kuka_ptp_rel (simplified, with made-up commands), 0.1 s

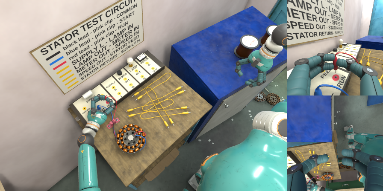R joints 142 132 -78 129 -48 106 50, 264 -369 213, 6 25 -97, -97 23 0, 29, tips 0 -24 129, 12 22 130, -12 22 130. L joints 86 55 -63 70 -1 31 161, 712 59 86, 44 -90 -4, -89 -44 -9, 3, tips 0 11 129, 12 -8 130, -12 -10 130. Torso joints 386. Base. Camera 253 241 942, 34 -32 -88, -73 -68 -3

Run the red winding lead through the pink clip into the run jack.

R: GRIP(29.3)
L: PTP_REL {A1 -0.44, A2 -0.39, A3 0.16, A4 -0.45, A5 0.04, A6 0.28, A7 -0.54}
L: GRIP(0.0)
